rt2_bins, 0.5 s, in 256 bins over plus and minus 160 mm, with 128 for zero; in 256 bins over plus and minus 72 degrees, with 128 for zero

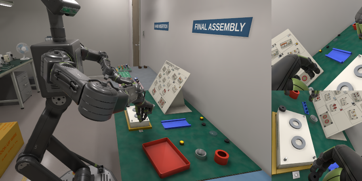R 403 -152 99, 0 0 -100, 64 77 0, 14, tips 15 32 124, 24 62 125, 6 60 125, -10 42 56, -22 41 51. L 392 86 137, 30 -26 -92, -87 33 -37, 61, tips 15 -9 125, 23 -85 126, 6 -84 125, -10 -40 66, -22 -39 60. Base. Camera 234 -902 564, 17 91 -37, 98 -19 -1

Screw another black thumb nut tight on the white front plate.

0 97 171 126 128 129 141 255 128 128 128 128 128 128 128 128 128 128 128 128 128 128 128 128 128 128 128 128 128 94 128 128 128 128 128 128 128 128 128 128 128 128 128 128 128 128 128 128
